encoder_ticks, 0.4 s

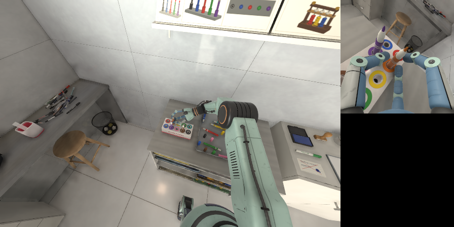R joints -13 68 67 -115 -74 133, 502 351 98, -33 82 -46, 93 36 -3, 27, tips 0 -25 146, 17 11 144, -14 12 145. Torso joints 302. Base. Camera 41 233 787, 58 19 -79, 31 -95 0
1898,2824,2808,736,1211,3559,27,0,-25,146,17,11,144,-14,12,145,302,0,0,2048

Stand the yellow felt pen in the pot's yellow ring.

1901,2822,2809,735,1209,3559,34,0,-25,146,21,13,146,-21,13,146,302,0,0,2048
